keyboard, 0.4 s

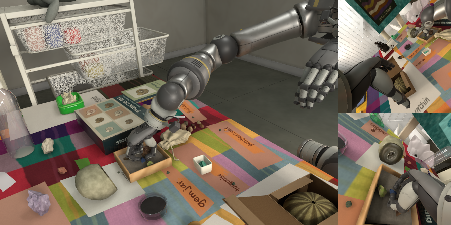R -116 461 600, -1 100 0, -98 -1 -19, 6, tips 14 25 91, 15 50 92, 5 37 58, -8 34 52, -18 34 46. L 276 241 489, 0 100 0, 87 0 50, 81, tips 13 10 103, 18 -89 104, 3 -90 105, -11 -90 102, -24 -88 86. Camera 475, -4 47 88, 100 9 0

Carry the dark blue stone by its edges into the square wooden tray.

R> r36 z21 thumb -1 -13 1 index -1 14 -1 middle 0 0 3 ring 0 0 2 little 0 -1 3
